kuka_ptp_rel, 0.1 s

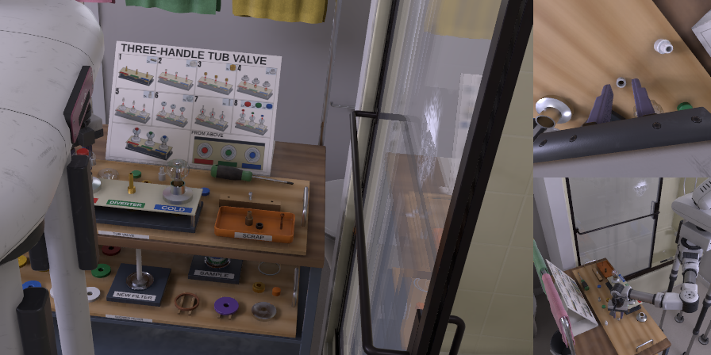R joints -45 92 98 106 90 82 -106, 721 -63 885, 0 0 -100, 71 -71 0, 30. Torso joints 669. Base. Camera -644 -339 1700, 85 -10 -52, -8 -99 7

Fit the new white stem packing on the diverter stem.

PTP_REL {A1 0.05, A2 -0.39, A3 0.57, A4 -0.06, A5 0.54, A6 -0.44, A7 -0.07}
